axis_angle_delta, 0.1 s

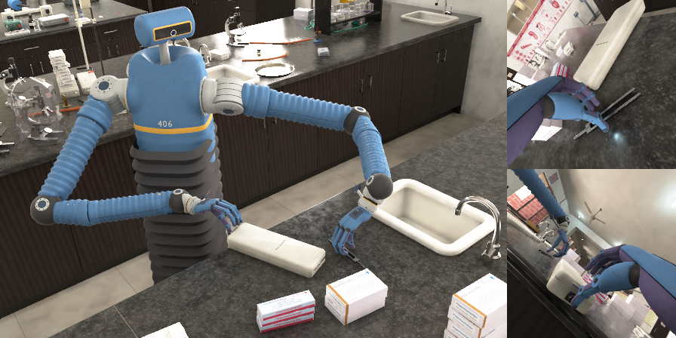R 417 315 57, 35 73 -59, 25 53 81, 63, tips 15 2 143, 23 80 142, 6 80 142, -10 81 137. L 469 712 30, 6 -6 -100, -64 76 -9, 36, tips 14 -16 144, 23 -67 142, 6 -67 142, -10 -67 137. Camera 1879 647 1125, -86 -15 -49, -14 99 -5

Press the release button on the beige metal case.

right position: 0.5 1.1 -0.6; rotation: 0.92 -0.39 -0.02 0.8; gripper: 6.2; thumb: 0.0 0.0 0.0; index: 0.0 0.0 0.0; middle: 0.0 0.0 0.0; ring: 0.0 0.0 0.0
left position: 0.0 0.1 -0.8; rotation: 0.09 -0.02 1.00 0.1; gripper: 3.7; thumb: 0.1 -0.1 -0.1; index: 0.0 0.0 0.0; middle: 0.0 0.0 0.0; ring: 0.0 0.0 0.0
